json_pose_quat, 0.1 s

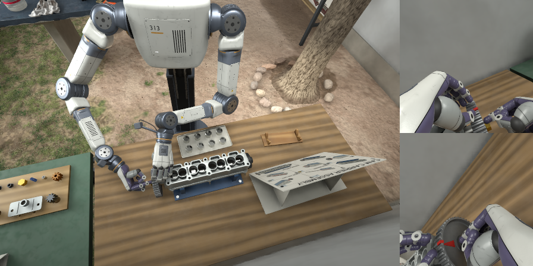R 563 -93 110, -2 99 -12, 87 -5 -48, 0, tips 21 44 80, 18 45 124, 6 44 75, -10 40 66, -23 38 59. L 553 -63 174, 45 -28 -85, -89 -21 -40, 13, tips 15 -33 124, 21 -61 126, 4 -61 125, -12 -62 122, -28 -64 109. Base. Camera 795 109 950, -49 1 -87, 0 100 1
{"right": {"position": [0.563, -0.093, 0.110], "rotation": [0.573, -0.644, -0.384, -0.330], "gripper": 0.000, "thumb": [0.021, 0.044, 0.080], "index": [0.018, 0.045, 0.124], "middle": [0.006, 0.044, 0.075], "ring": [-0.010, 0.040, 0.066], "little": [-0.023, 0.038, 0.059]}, "left": {"position": [0.553, -0.063, 0.174], "rotation": [0.041, -0.728, 0.628, -0.273], "gripper": 0.013, "thumb": [0.015, -0.033, 0.124], "index": [0.021, -0.061, 0.126], "middle": [0.004, -0.061, 0.125], "ring": [-0.012, -0.062, 0.122], "little": [-0.028, -0.064, 0.109]}, "base": [0.000, 0.000, 0.000]}

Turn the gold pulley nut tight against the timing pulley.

{"right": {"position": [0.570, -0.091, 0.106], "rotation": [0.574, -0.644, -0.384, -0.329], "index": [0.017, 0.049, 0.125], "middle": [0.006, 0.043, 0.075]}, "left": {"position": [0.556, -0.062, 0.165], "rotation": [0.042, -0.729, 0.628, -0.268], "gripper": 0.022, "thumb": [0.010, -0.024, 0.126], "ring": [-0.012, -0.061, 0.121]}}
